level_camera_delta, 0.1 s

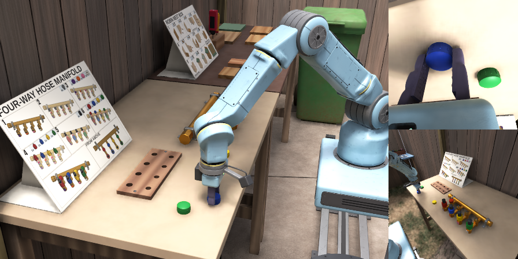R 44 645 919, 0 100 0, -31 0 -95, 32. Camera 662, 0 44 90, 100 0 0

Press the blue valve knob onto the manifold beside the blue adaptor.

R500500500500500500489
